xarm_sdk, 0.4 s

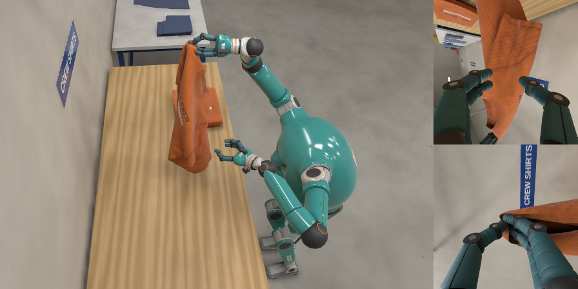R 557 -103 1594, 99 -17 1, 1 -2 -100, 0, tips 0 -4 145, 12 4 147, -12 5 148. L 451 77 1202, 62 -76 -20, 78 63 1, 45, tips 0 32 145, 12 -30 147, -12 -30 147. Base. Camera 664 1175 2375, -12 -69 -72, -99 14 3
right.set_servo_cartesian([557.0, -102.9, 1593.7, -89.4, -0.8, -99.7])
right.set_gripper_position(0)
right.move_thumb(0.0, -3.9, 145.5)
right.move_index(11.5, 3.6, 147.0)
right.move_middle(-11.5, 5.1, 147.7)
left.set_servo_cartesian([451.2, 76.7, 1202.4, 177.2, 78.5, 126.4])
left.set_gripper_position(302)
left.move_thumb(0.0, 31.7, 145.4)
left.move_index(11.5, -30.3, 146.7)
left.move_middle(-11.5, -30.1, 146.6)
base.move(0.0, 0.0, 0.0)

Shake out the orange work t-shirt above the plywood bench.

right.set_servo_cartesian([569.2, -128.5, 1592.5, -87.8, -0.6, -107.0])
right.move_thumb(0.0, 25.1, 125.9)
right.move_index(11.5, -20.4, 133.1)
right.move_middle(-11.5, -20.3, 133.1)
left.set_servo_cartesian([455.7, 32.0, 1204.4, 178.3, 78.9, 132.5])
left.set_gripper_position(304)
left.move_thumb(0.0, 32.1, 145.4)
left.move_index(11.5, -30.2, 146.8)
left.move_middle(-11.5, -30.1, 146.7)
base.move(0.0, 0.1, 0.0)
